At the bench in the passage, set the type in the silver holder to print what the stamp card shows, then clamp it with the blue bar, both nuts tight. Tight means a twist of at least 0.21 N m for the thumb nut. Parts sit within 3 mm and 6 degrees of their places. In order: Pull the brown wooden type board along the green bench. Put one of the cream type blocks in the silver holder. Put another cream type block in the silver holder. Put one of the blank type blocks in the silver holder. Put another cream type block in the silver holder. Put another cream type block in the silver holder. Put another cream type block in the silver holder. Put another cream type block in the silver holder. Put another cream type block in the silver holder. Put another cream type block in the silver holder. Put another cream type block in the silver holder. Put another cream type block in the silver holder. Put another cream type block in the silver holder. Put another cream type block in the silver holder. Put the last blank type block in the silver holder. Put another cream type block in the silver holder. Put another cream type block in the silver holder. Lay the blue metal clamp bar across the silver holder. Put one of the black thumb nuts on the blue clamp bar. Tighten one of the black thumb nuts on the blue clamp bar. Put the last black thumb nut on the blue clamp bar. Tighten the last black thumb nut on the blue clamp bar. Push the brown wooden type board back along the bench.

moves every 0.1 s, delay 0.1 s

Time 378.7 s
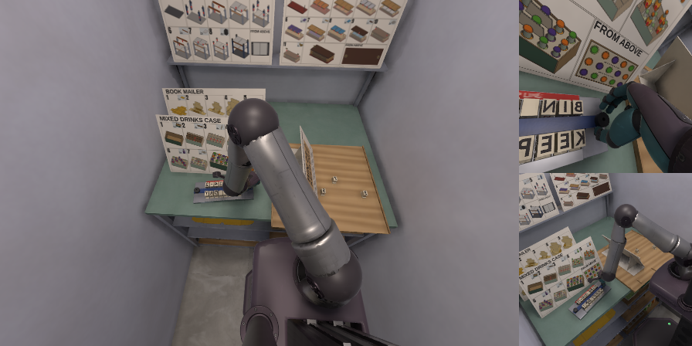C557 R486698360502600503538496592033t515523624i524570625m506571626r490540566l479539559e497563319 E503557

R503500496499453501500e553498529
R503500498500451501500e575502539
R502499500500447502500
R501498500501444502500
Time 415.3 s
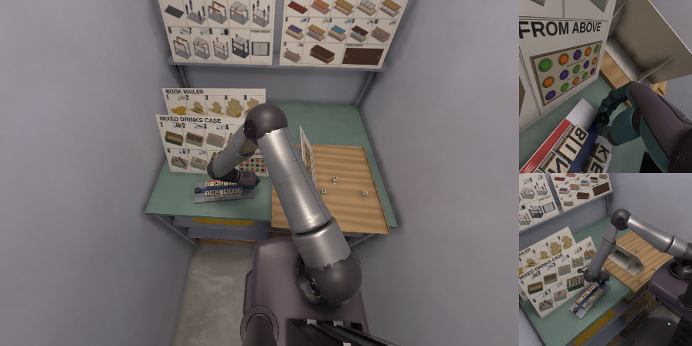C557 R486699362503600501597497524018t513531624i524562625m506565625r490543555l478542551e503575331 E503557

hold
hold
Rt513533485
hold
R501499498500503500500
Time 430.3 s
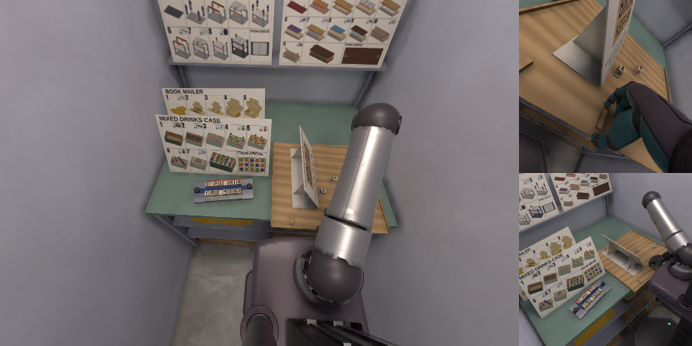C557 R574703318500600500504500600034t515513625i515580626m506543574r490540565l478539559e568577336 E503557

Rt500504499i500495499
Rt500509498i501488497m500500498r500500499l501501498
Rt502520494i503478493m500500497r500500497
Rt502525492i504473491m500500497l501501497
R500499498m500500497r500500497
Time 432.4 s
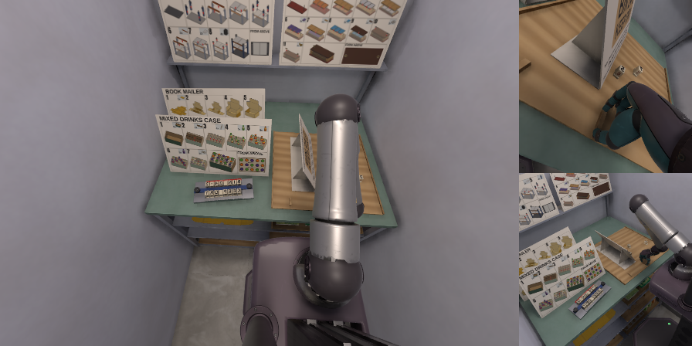C557 R576703343500600499504501600023t516520624i516569625m506545563r490543555l478542551e545574340 E503557

R502499540t502529492i503478493
R502499538t503530491i504477493e497495498
R502499537t503528492e499497498
R502499534e500498499
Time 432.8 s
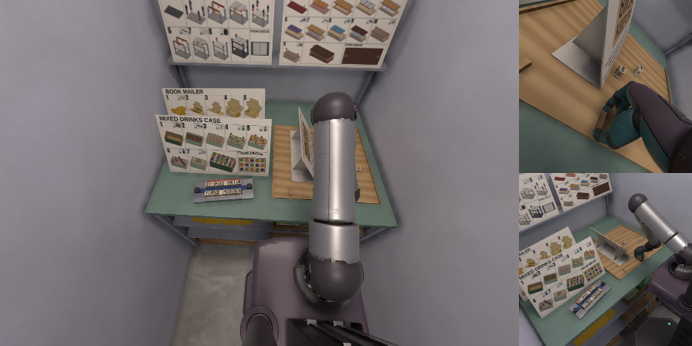C557 R576703357500600499504501600022t515520624i515569625m506545563r490543555l478542551e542572339 E503557

R503499531e499500500
R502499528t502527493i503478493e500500501
R502499525t502526493i503479493e500501501
R501499521e501501501
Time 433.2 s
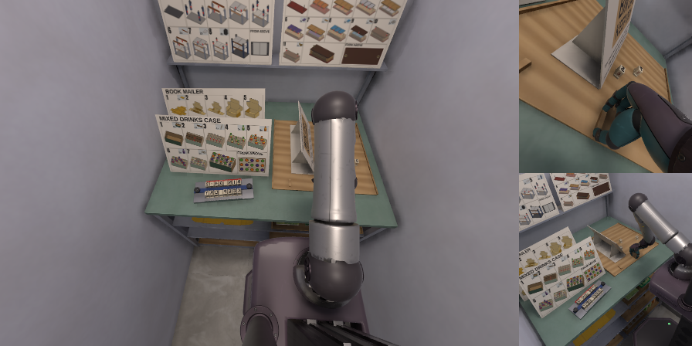C557 R577703368500600499504501600022t516520624i515569625m506545563r490543555l478542551e542572339 E503557

R501499516t502524493i503480494e501501500
R501499511
R501499507
R500499504t502528492i502479493
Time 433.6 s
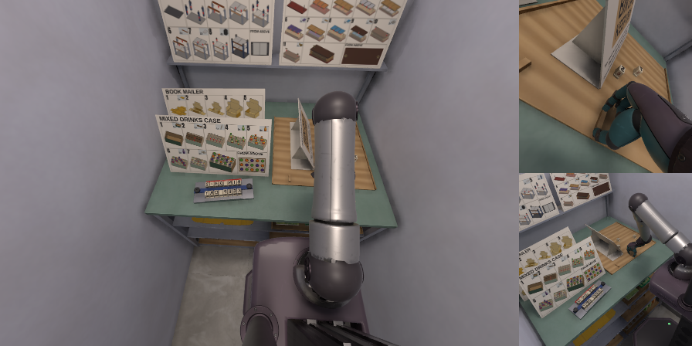C557 R577703374500600499504501600022t516520624i516569625m506545563r490543555l478542551e543572339 E503557

Rt502529492i502477493
Rt502530491i503477492
Rt502528492
Rt502527493i503478493
Rt501520495i501483495
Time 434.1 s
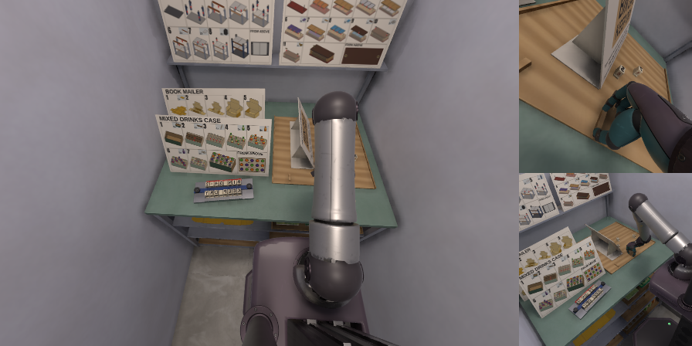C557 R577703375500600499505501600022t516520624i515569625m506545563r490543555l478542551e543572339 E503557

Rt500507499i500494499
Rt500499500i501501500
Rt500497500i501503500
Rt500496500i500505500
Rt500495500i500508500m500499505r500498504l500499501
Ri499507500m500499506l500498505
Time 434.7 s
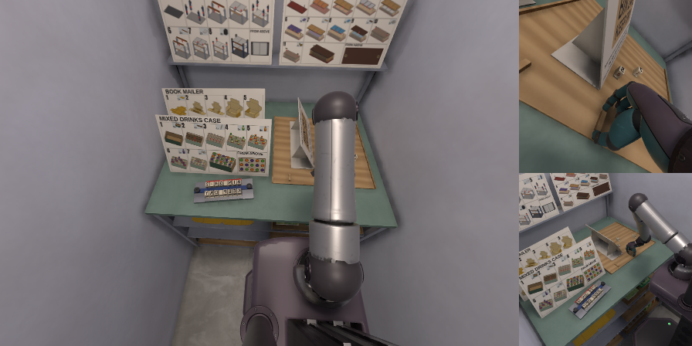C557 R577703375500600500504500600029t516516624i516573625m506545563r490543556l478542551e543572339 E503557

Rt499499500m500500506r500498507l500499504
Rm500500506r500500504l500499503
R501495499m500499505r500500502l500500502
R501489499t500495500i500506500m500499504r500500502
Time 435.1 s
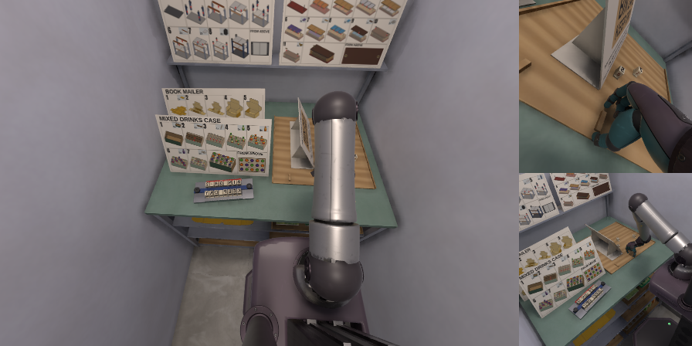C557 R577703375500600500504500600033t515514624i515579625m506544571r490541562l478540556e543572339 E503557

R500477499t500491500i500510500m500500502l501500502
R499466498i500508500r500500502
R496452497499500502500r500500502l500500502
R493443493497500503500l500500502
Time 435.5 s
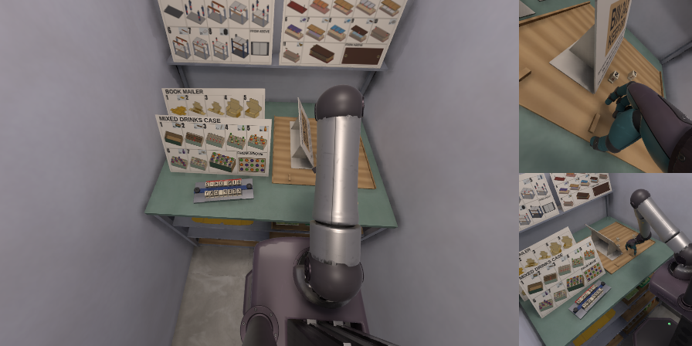C557 R577695375500600500505500600045t515506624i515588625m506544574r490541564l479540558e542566335 E503557

R490438486497500504500r500499501e507443449
R489440478498500504500r500499501
R491449472500500502500
R494458469501500500500
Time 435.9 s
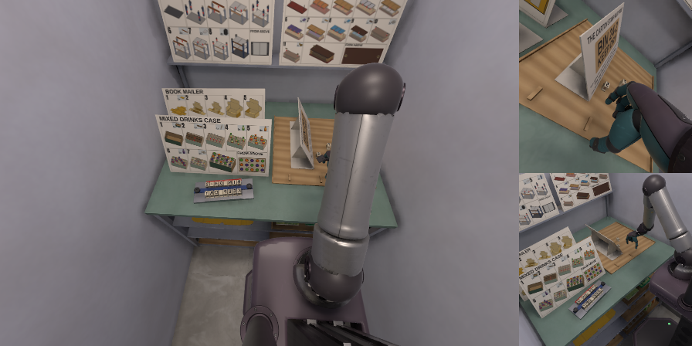C557 R573674370496600497505503600047t515505624i515588625m506544574r490540566l478540560e544547319 E503557

R496468471502500498500
R498476475501500497500
R499484482501500497500
R499490488
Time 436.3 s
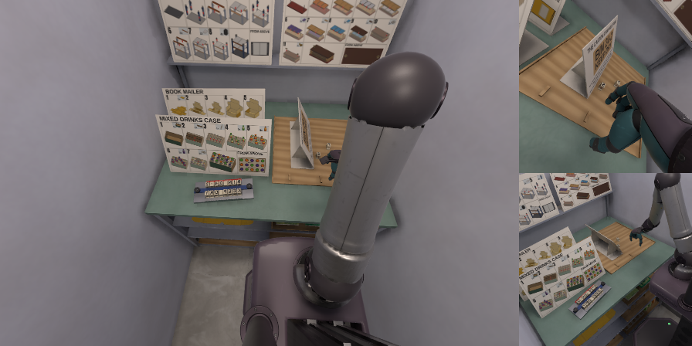C557 R572663361498600499505501600047t515505624i515588625m506544574r490540566l478540560e542536304 E503557

R500495493
R500497497500500499500
R501499498
hold
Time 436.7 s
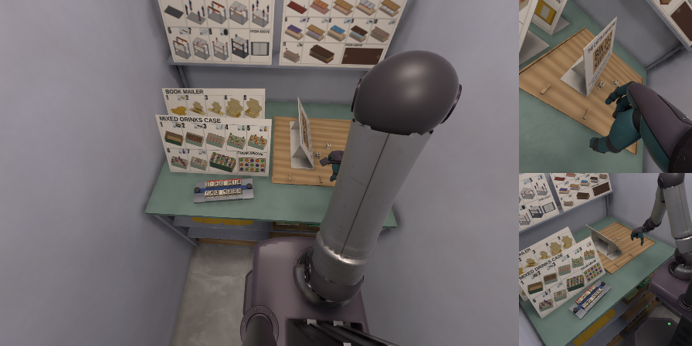C557 R572661359500600500505500600047t515505624i515588625m506544574r490540566l478540560e541534300 E503557

hold
R500500499
hold
hold
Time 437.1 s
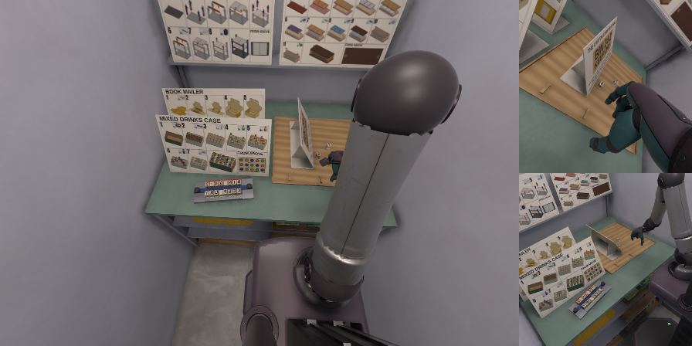C557 R572661359500600500505500600047t515505624i515588625m506544574r490540566l478540560e541534300 E503557

hold
hold
hold
hold
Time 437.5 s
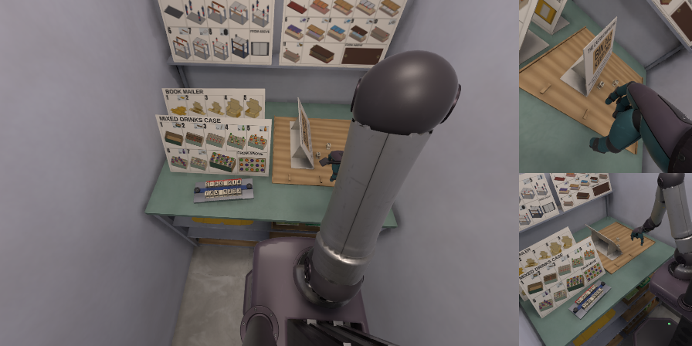C557 R572661359500600500505500600047t515505624i515588625m506544574r490540566l478540560e541534300 E503557

done
